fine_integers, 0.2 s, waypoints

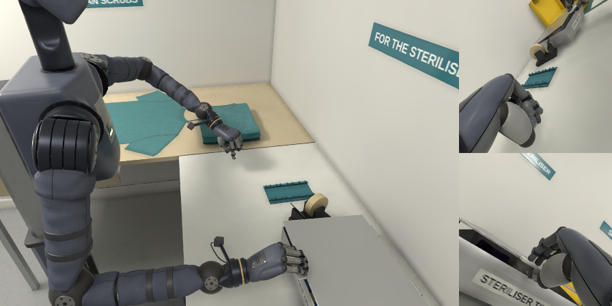R 530 -378 949, 83 -11 -55, 54 -7 84, 8, tips 15 35 124, 21 58 125, 4 59 125, -13 59 122, -28 61 109. L 529 165 922, 21 -32 -93, -50 78 -38, 0, tips 22 -44 80, 18 -48 125, 6 -44 74, -10 -40 66, -22 -39 60. Base. Camera 236 -794 1611, 23 80 -56, 96 -28 -1
53033,-37792,94884,17004,15029,8091,825,1530,3522,12434,2112,5839,12548,393,5855,12526,-1267,5907,12163,-2789,6137,10930,52947,16507,92162,-8457,28577,-5591,0,2156,-4406,8026,1755,-4781,12454,595,-4359,7434,-1030,-4036,6608,-2214,-3873,5985,0,0,0

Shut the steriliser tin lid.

52873,-37712,93782,16932,14954,8167,600,1434,3729,12432,2108,5819,12541,396,5859,12547,-1266,5913,12161,-2746,6039,10861,52930,16498,92193,-8457,28577,-5595,0,2160,-4407,8037,1749,-4777,12489,596,-4359,7426,-1029,-4037,6599,-2165,-3874,6028,-1,0,-2
